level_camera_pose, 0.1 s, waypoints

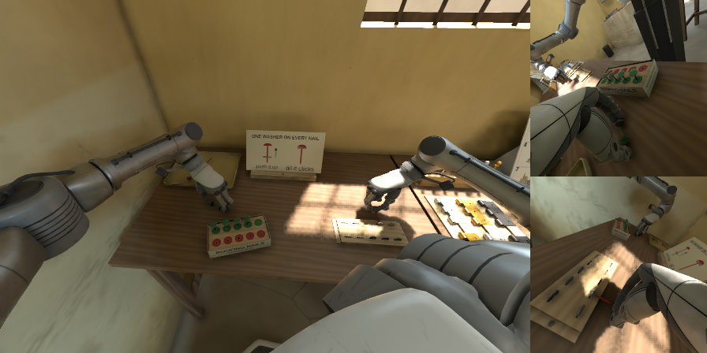R 367 538 410, -1 99 -14, -100 0 7, 0, tips 19 45 122, 20 57 123, 7 48 69, -11 46 62. L -171 537 433, 0 100 0, -89 0 45, 55, tips 13 -15 135, 26 -86 135, 7 -87 135, -11 -43 71. Base. Head -34 43. Camera 1386, 0 68 73, 100 0 0
R592634352499599486400500507000t500500500i500500500m500500500r500500500 L457634358500600500411500545055t500500500i500500500m500500500r500500500 B500500500 E500500

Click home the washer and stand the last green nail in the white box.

R592635351499599486400500507000t500505498i501497498 L457635358500600500411500545055 E502500
